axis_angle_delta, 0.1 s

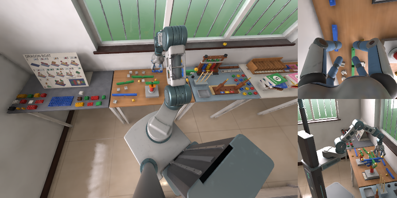R 521 -361 847, 3 -3 -100, -12 99 -3, 48, tips 0 -34 157, 34 0 158, 0 33 158, -34 0 158. Base. Head -36 61. Camera -7 124 1529, 39 -29 -88, -59 -80 0

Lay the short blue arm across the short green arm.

position: 2.3 -2.6 -3.2; rotation: -0.41 -0.79 -0.45 1.2; gripper: 4.9; thumb: 0.0 0.1 0.1; index: 0.0 0.0 0.0; middle: 0.0 0.0 0.0; ring: 0.0 0.0 0.0
base: 0.0 0.0 0.0
